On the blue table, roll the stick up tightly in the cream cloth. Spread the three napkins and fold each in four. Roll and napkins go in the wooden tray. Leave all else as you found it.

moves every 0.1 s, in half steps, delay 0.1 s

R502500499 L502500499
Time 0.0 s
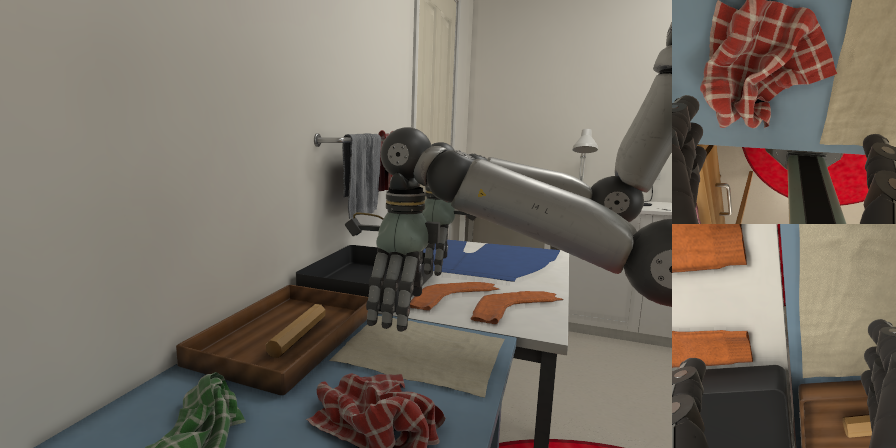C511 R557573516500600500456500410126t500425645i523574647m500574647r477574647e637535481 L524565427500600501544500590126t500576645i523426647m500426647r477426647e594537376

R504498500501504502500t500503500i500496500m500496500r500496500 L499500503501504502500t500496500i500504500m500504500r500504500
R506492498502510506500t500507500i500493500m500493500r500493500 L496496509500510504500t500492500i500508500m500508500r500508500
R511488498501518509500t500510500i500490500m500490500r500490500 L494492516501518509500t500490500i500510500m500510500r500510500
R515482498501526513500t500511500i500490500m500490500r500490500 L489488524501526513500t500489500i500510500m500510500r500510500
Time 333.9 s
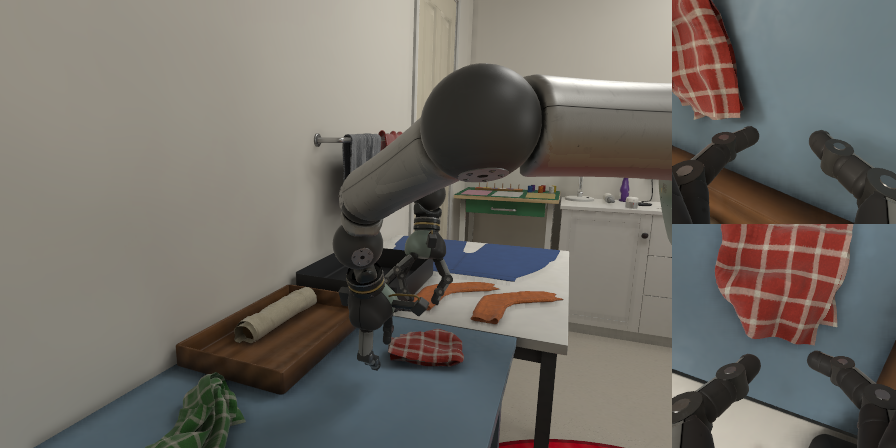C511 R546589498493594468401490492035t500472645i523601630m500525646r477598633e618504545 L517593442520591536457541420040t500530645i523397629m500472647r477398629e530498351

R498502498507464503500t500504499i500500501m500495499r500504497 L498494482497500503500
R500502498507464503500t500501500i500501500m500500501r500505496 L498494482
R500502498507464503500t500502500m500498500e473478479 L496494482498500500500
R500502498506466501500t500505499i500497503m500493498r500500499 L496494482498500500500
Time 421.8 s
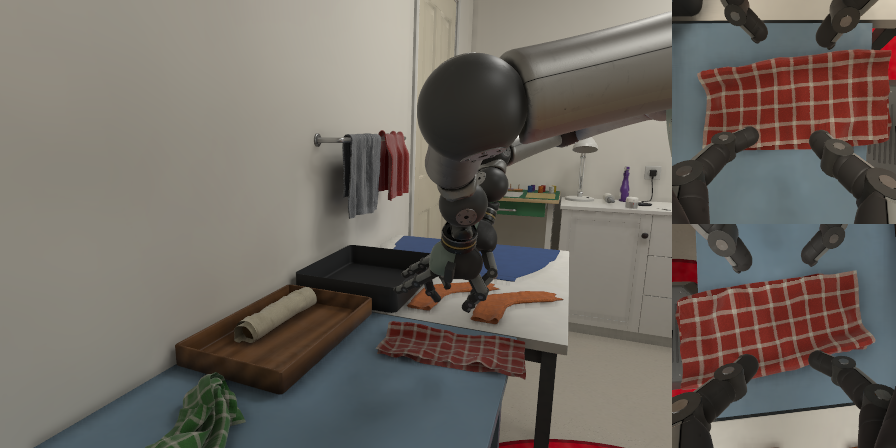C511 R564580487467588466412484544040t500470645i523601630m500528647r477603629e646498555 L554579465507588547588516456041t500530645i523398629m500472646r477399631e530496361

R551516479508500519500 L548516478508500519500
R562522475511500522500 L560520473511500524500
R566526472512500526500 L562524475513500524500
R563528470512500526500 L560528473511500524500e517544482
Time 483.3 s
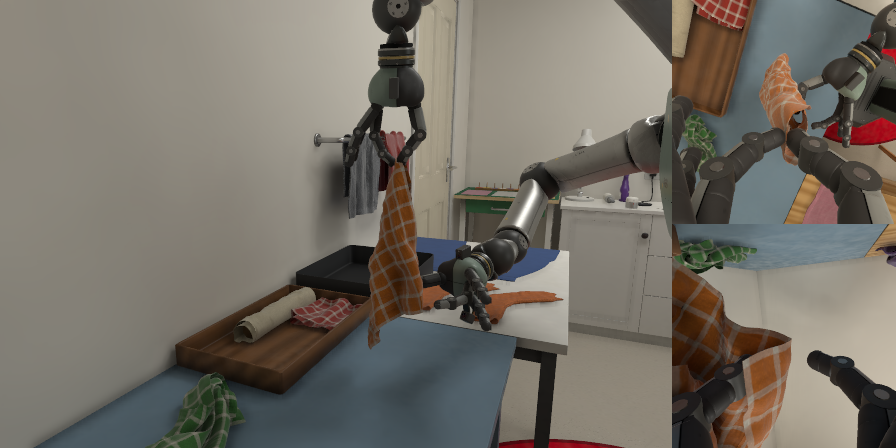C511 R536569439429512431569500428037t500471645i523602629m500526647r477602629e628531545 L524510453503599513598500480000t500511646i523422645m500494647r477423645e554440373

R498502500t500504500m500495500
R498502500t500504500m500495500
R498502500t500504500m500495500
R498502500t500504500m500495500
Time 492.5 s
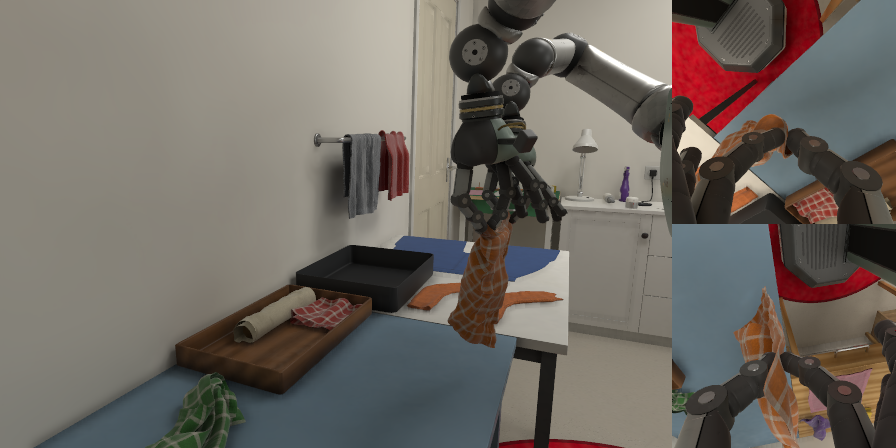C511 R581537467500597475587488453000t500489646i523577645m500503648r477589640e634454538 L555532417513599502403513479000t500511646i523422645m500493647r477423645e554445340

R523492493514496489500 L530514486502536498500
R519494494512498491500 L524510489500528498500
R516498497509498494500 L519508492500520498500
R510500500 L511506496
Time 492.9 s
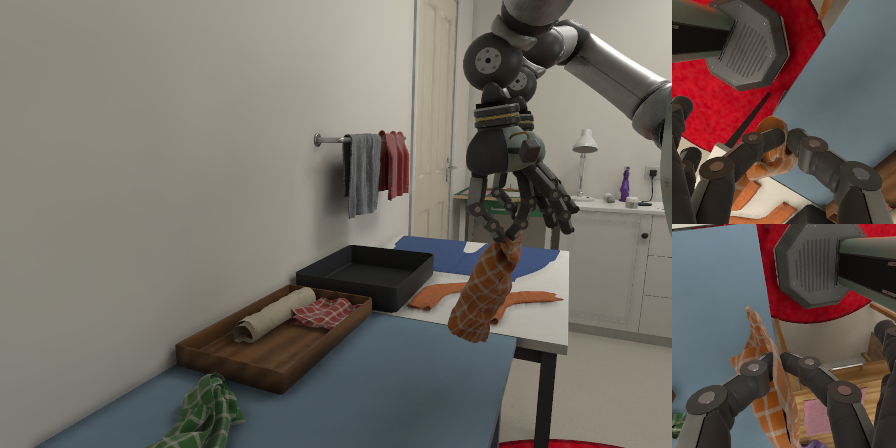C511 R585536466507599484587486453000t500489646i523577645m500503648r477589640e631449532 L560535414514599499401514501000t500511646i523422645m500493647r477423645e554446340

L506502499500504500500
hold
hold
L502502500
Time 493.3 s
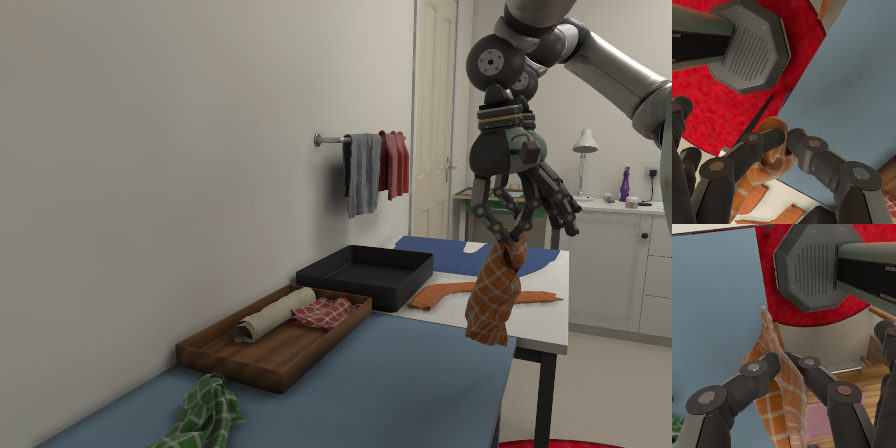C511 R586536466507599484587486454000t500489646i523577645m500503648r477589640e631449532 L560535414514599499401514503000t500511646i523422645m500493647r477423645e554446340

hold
hold
R504502501 L502502502
hold
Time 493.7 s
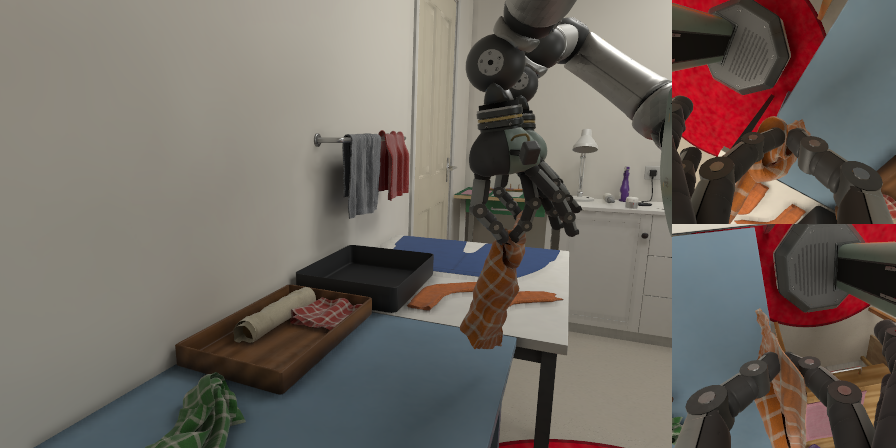C511 R586536466507598484587486454000t500489646i523577645m500503648r477589640e631449532 L560535414514599499401514503000t500511646i523422645m500493647r477423645e554446340

hold
hold
R502502500
hold
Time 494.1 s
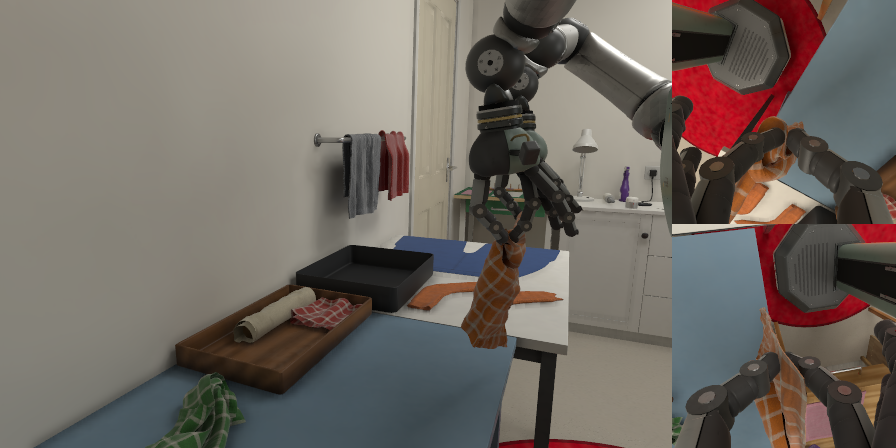C511 R586536466507598484588486454000t500489646i523577645m500503648r477589640e631449532 L560535414514599499401514503000t500511646i523422645m500493647r477423645e554446340

hold
hold
hold
hold
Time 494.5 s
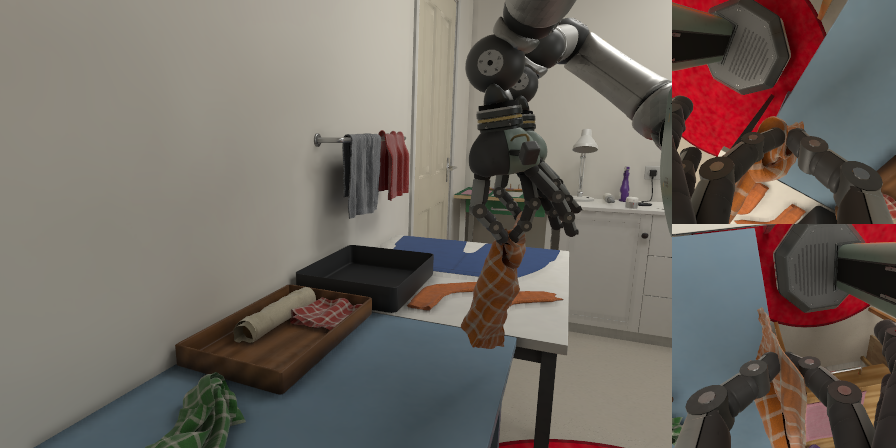C511 R586536466507598484587486454000t500489646i523577645m500503648r477589640e631449532 L560535414514599499401514502000t500511646i523422645m500493647r477423645e554446340

hold
R497492503502500500500 L495506503508500500500
R489482506502500502500 L487510507516502501500
R479474508502500502500e507478484 L480516510525504501500
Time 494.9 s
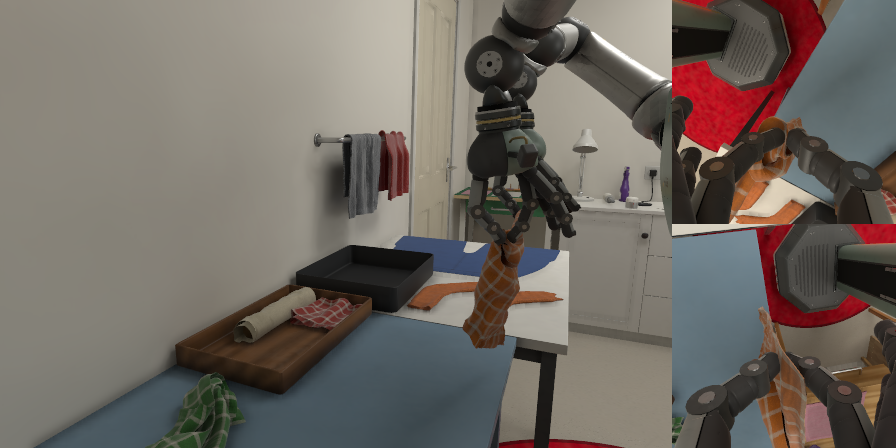C511 R584534467507599485588487454000t500489646i523577645m500503648r477589640e631448532 L559536415514599505401514504000t500511646i523422645m500493647r477423645e553449336

R473468510504500501500 L473520516533506501500
R471466510505500503500 L472522520537506500500
R470466512505500503500 L472522522537506500500
R470468514503500503500 L475524526535506501500
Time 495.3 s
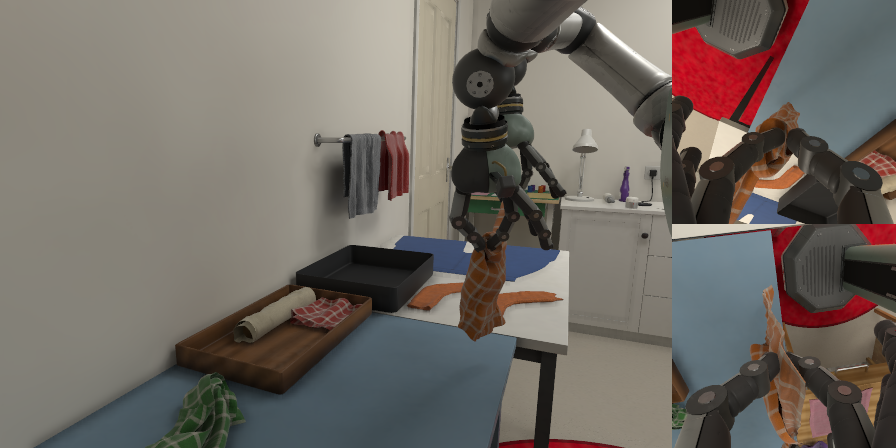C511 R578526470506599488588489453000t500489646i523577645m500503648r477589640e632443527 L552540420515594529402512512000t500511646i523422645m500493647r477423645e551461324

R470470512503500503500 L476524530535506501500
R470472514505500503500 L478524531537506500500
R468474513505500503500 L478526529537506500500e500568461
R468476511505500503500 L478526529535508499500e497564474
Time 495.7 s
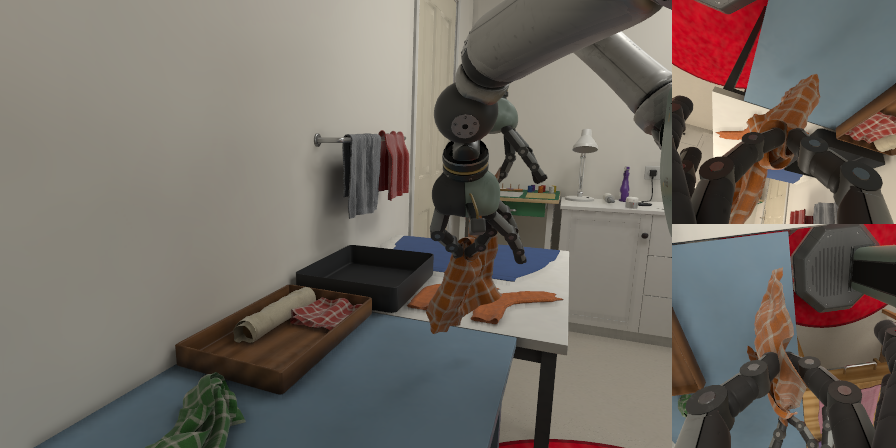C511 R570519473503599491588492453000t500489646i523577645m500503648r477589640e630440522 L547545427518583553402508520000t500511646i523422645m500493647r477423645e550476315

R468478513505500503500 L476528534534510495500e493552487
R468480513507500503500e495472456 L478528539533512493500
R466480513506500501500e497466446 L480530543533514493500
R464478512505500503500e492474451 L485530544534514495500
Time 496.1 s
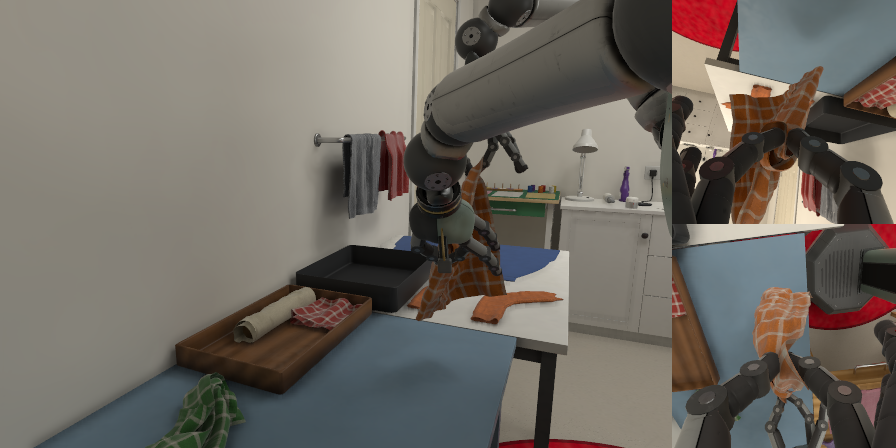C511 R562514475502600495588495453000t500490646i523577645m500503648r477589640e629434514 L541551436527566570405507531000t500511646i523422645m500493647r477423645e548485314

R464482512505500503500 L486532548534512495500
R466484513507498503500 L487532554533512493500
R466484513 L489532555533514493500
R471488510504500501500 L491526545527512494500
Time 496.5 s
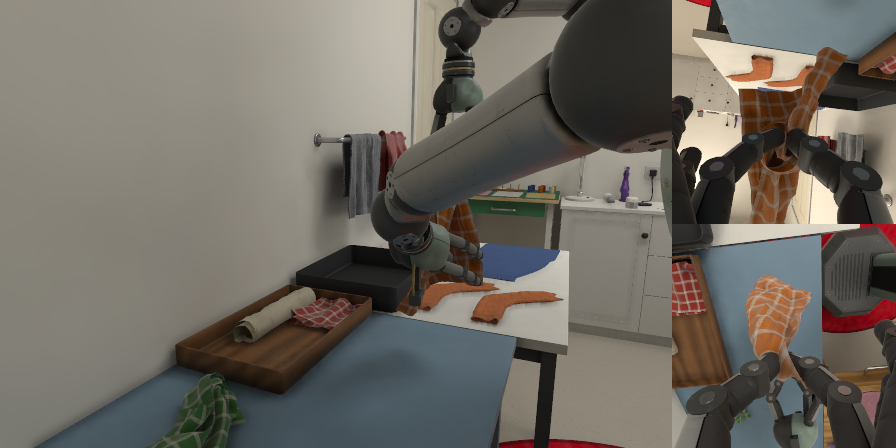C511 R553510478501600499588498453000t500490646i523577645m500503648r477589640e626432505 L538557447538546581409502541000t500511646i523422645m500493647r477423645e541493322

R481494506 L496520531520508496500
R494498501502500502500 L502510518
R502500502
hold
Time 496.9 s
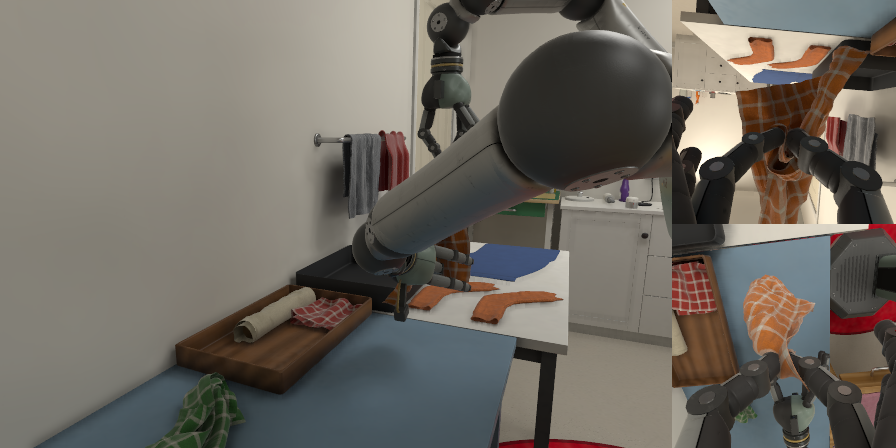C511 R550509479501600500588500453000t500490646i523577645m500503648r477589640e624432502 L537559452541538583410500545000t500511646i523422645m500493647r477423645e538497326

hold
hold
hold
hold
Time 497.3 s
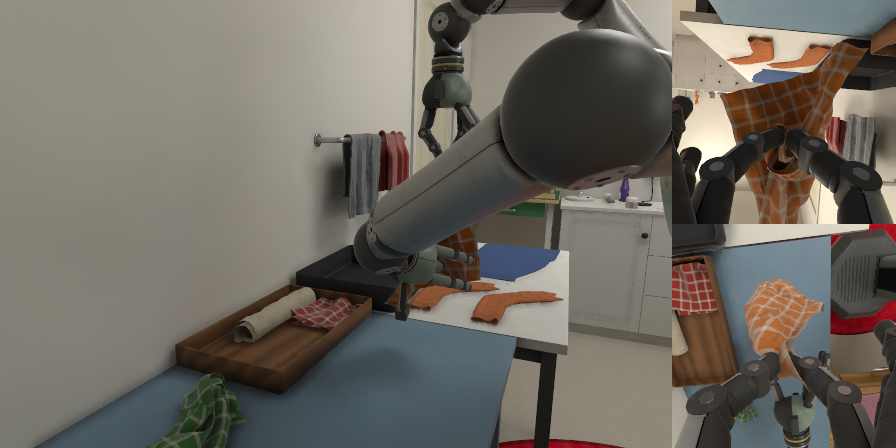C511 R550509479500600500588500453000t500490646i523577645m500503648r477589640e624432502 L537559452541538583410500544000t500511646i523422645m500493647r477423645e538497326

R504502501 L502500502
hold
hold
hold
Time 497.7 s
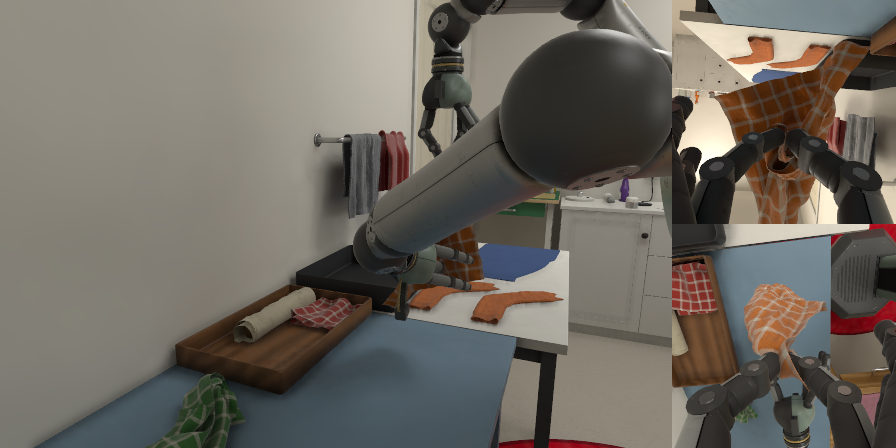C511 R550509479500600500588500453000t500490646i523577645m500503648r477589640e624432502 L537559452541538583410501544000t500511646i523422645m500493647r477423645e538497326

hold
Lt500494496i500495498m500510494r500494498
Lt500509499i500484491m500492498r500486493
Lt500519499i500482489m500479499r500482489
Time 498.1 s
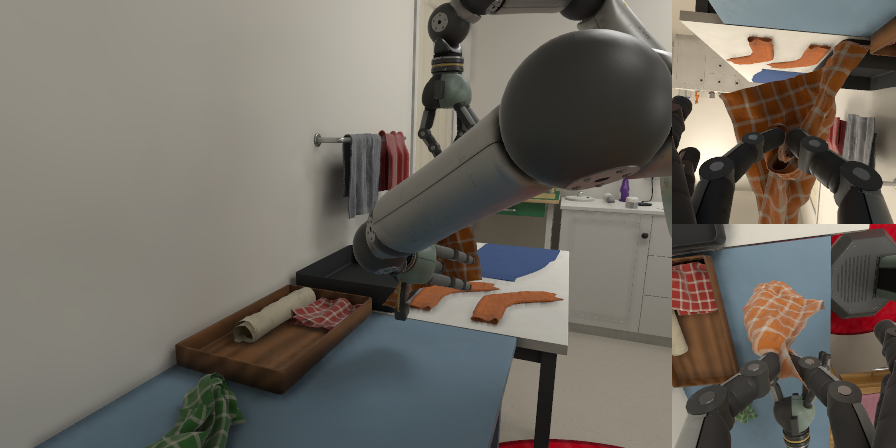C511 R550509479500600500588500453000t500490646i523577645m500503648r477589640e624432502 L537559452541538583410501544000t500511645i523417643m500493646r477417643e538497326

Lt500522500i500481487m500476500r500483488
Lt500517500i500487490r500487491
Lt500509500i500493494m500491500r500491493
Li500497497m500497500
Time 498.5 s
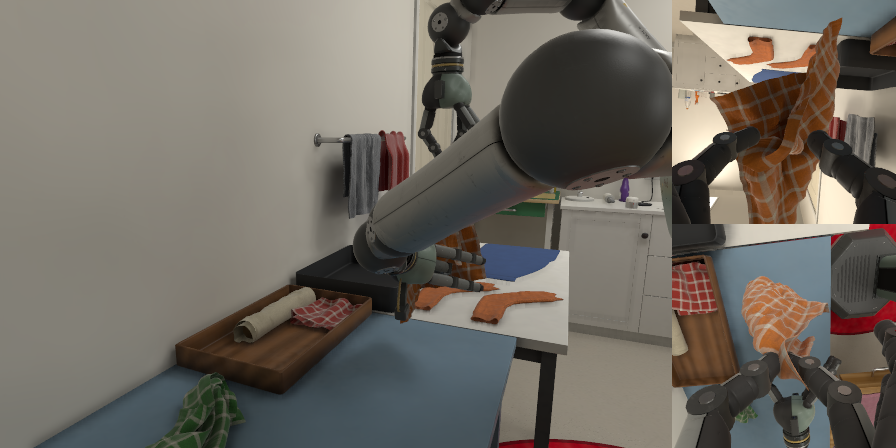C511 R550509479500600500588500453000t500490646i523577645m500503648r477589640e624432502 L537559452541538583410501544042t500531645i523399630m500471646r477399631e538497326

Lt500501500
L502500500
L502500498
L499502494
